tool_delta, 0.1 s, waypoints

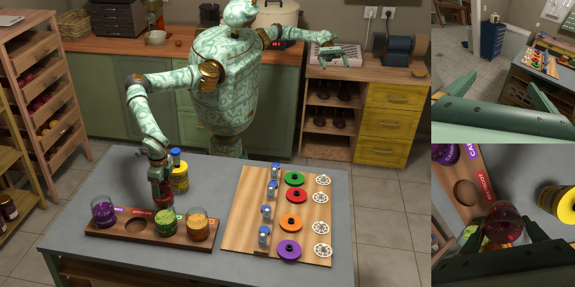R -232 983 1111, -1 100 0, 28 0 96, 80. L 578 859 1862, 13 34 -93, -99 -1 -14, 110. Base. Camera 1125, -2 58 82, 100 3 0

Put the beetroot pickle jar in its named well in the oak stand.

R539463508500500525490 L499499500 B500500501
